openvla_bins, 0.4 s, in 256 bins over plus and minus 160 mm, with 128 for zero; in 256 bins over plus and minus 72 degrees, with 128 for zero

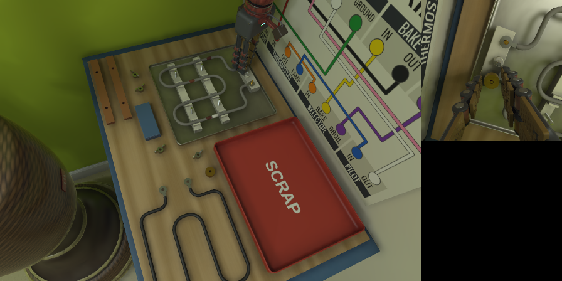R 100 -235 780, -6 44 90, -72 60 -34, 30. Camera 651, 7 -44 -89

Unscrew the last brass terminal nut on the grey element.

129 124 121 122 165 203 59
